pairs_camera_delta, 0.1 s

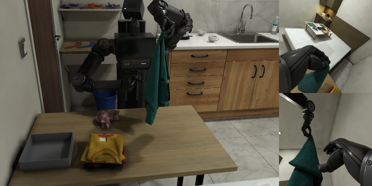R 1 -85 1280, 62 22 -75, -40 -74 -54, 45, tips 13 10 105, 18 68 105, 3 68 105, -10 69 103, -23 70 92. L 104 -258 1079, -39 75 -53, -92 -36 17, 0, tips 9 -46 100, 20 -44 104, 2 -52 107, -10 -42 102, -23 -44 92. Base. Camera 1489, 2 -91 -42

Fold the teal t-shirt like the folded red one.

R: position x=+19 y=+4 z=+1 rotation rx=-9.8 ry=+2.5 rz=+3.5 grip=-1 thumb thumb_x=+0 thumb_y=+0 thumb_z=+0 index index_x=+0 index_y=+0 index_z=+0 middle middle_x=+0 middle_y=-1 middle_z=+0 ring ring_x=+0 ring_y=+0 ring_z=+0 little little_x=+0 little_y=+0 little_z=+0 | L: position x=+0 y=+0 z=+0 grip=+1 thumb thumb_x=+7 thumb_y=-17 thumb_z=-11 index index_x=-4 index_y=+14 index_z=-7 middle middle_x=+2 middle_y=+13 middle_z=-7 ring ring_x=+0 ring_y=+0 ring_z=+0 little little_x=+0 little_y=+0 little_z=+0 | base forward=+0 left=+0 turn_left=+0.0
